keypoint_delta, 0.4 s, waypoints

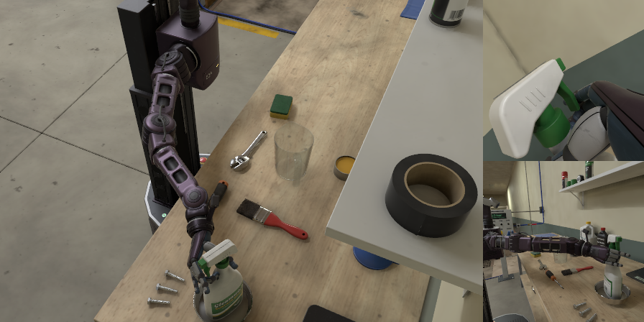R -54 980 526, 69 27 -67, -66 -11 -74, 54, tips 11 -4 104, 18 87 105, 4 37 89, -9 38 92, -24 88 86. Camera 1187, -1 75 66, 100 1 0

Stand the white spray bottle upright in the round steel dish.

R503502502518505520483500480t501495499i500503499m499547516r497546511l500500501
